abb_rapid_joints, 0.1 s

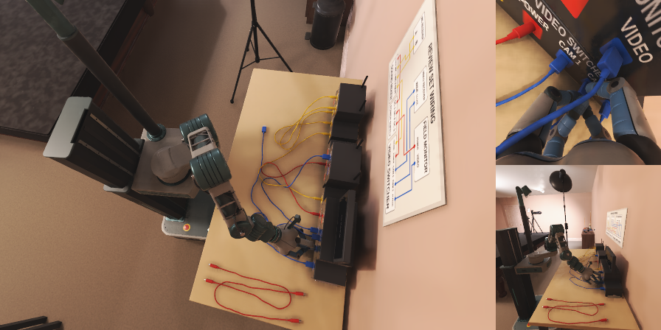R joints -31 90 49 103 -34 -5 43, 618 -250 25, 72 -11 -69, -10 -99 5, 0, tips 0 -10 157, 31 0 157, 0 7 155, 10 0 140. Torso joints 573. Base. Camera 507 -336 1064, -13 36 -92, 99 11 -10
MoveAbsJ [-30.7,90.2,48.8,103.3,-34.3,-4.5,42.8], vmax, fine, tool0;
g_MoveTo 0.0;
Set_thumb [0.0,-9.6,156.8];
Set_index [31.0,0.0,157.2];
Set_middle [0.0,7.1,154.8];
Set_ring [10.4,0.0,140.4];
Set_torso [572.8];
Set_base [0.0,0.0,0.0];

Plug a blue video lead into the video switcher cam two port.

MoveAbsJ [-30.4,88.6,49.8,101.8,-33.9,-5.2,43.8], vmax, fine, tool0;
Set_thumb [0.0,-7.3,156.3];
Set_index [30.9,0.0,157.3];
Set_middle [0.0,0.2,151.5];
Set_ring [6.7,0.0,143.0];
Set_base [0.2,0.0,0.0];
